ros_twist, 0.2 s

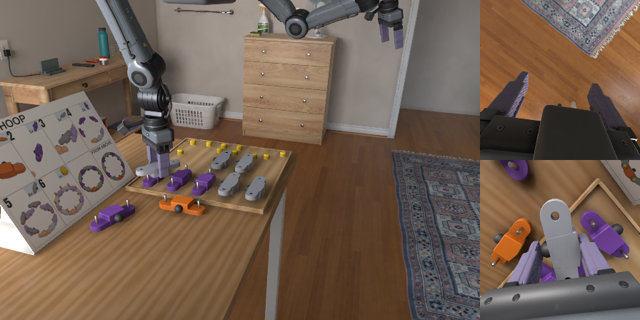R 136 -494 82, 0 0 -100, -86 50 0, 56. L 640 355 378, 21 28 -94, 57 -81 -11, 94. Base. Camera 762 -1337 561, -37 84 -40, 91 41 2

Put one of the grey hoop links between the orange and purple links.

right_twist: {linear: {x: 0.060, y: -0.230, z: -0.018}, angular: {x: -0.02, y: 0.03, z: -0.69}}
right_gripper: {position: 0.046}
left_twist: {linear: {x: 0.000, y: 0.000, z: 0.000}, angular: {x: 0.00, y: 0.00, z: 0.00}}
left_gripper: {position: 0.094}
cmd_vel: {linear: {x: 0.000, y: 0.000}, angular: {z: 0.00}}
